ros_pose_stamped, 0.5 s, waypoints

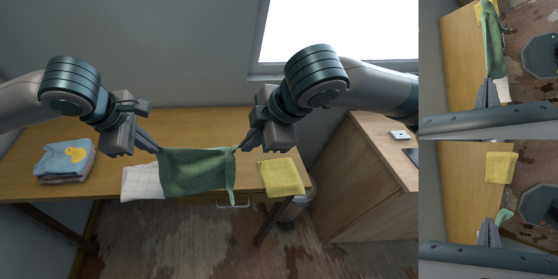R 461 -117 1081, 28 20 -94, -96 0 -29, 2. L 478 127 1067, 28 -24 -93, -96 0 -29, 2. Base. Head -3 49. Camera 134 -4 1488, 66 -3 -75, -5 -100 0
right_pose: {position: {x: 0.4607, y: -0.1167, z: 1.0814}, orientation: {x: -0.706, y: 0.686, z: -0.032, w: 0.174}}
right_gripper: {position: 0.0023}
left_pose: {position: {x: 0.4777, y: 0.1274, z: 1.0668}, orientation: {x: -0.683, y: 0.706, z: -0.188, w: 0.017}}
left_gripper: {position: 0.0021}
base: {forward: 0.0000, left: 0.0000, turn_left: 0.000}
head: {pan: -0.050, tilt: 0.851}

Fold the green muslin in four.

right_pose: {position: {x: 0.4896, y: -0.1174, z: 1.0443}, orientation: {x: -0.700, y: 0.688, z: -0.078, w: 0.172}}
right_gripper: {position: 0.0046}
left_pose: {position: {x: 0.5049, y: 0.1252, z: 1.0534}, orientation: {x: -0.691, y: 0.703, z: -0.170, w: -0.004}}
left_gripper: {position: 0.0000}
